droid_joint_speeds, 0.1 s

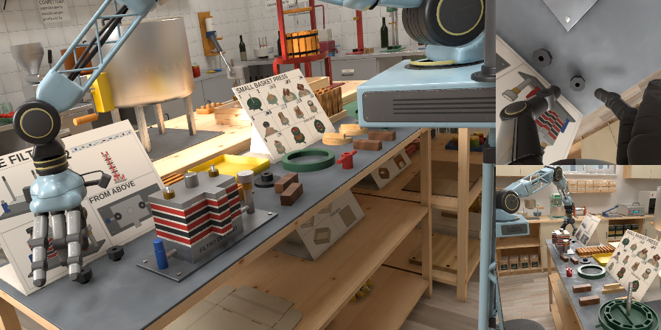R joints -34 63 15 71 -17 49 -76, 671 558 75, -1 0 -100, -62 78 0, 62, tips 0 -45 176, 30 122 160, 0 41 178, -30 125 156. Torso joints 659. Base. Camera -110 1036 472, 54 -79 -30, -84 -52 -13

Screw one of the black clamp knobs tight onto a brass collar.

[-0.01, 0.05, -0.01, -0.02, -0.01, -0.03, 0.01, 0.59, 0.000, 0.015, -0.002, 0.000, 0.000, 0.000, 0.000, -0.012, 0.000, 0.000, 0.000, 0.000, -0.002, 0.000, 0.000, 0.00]
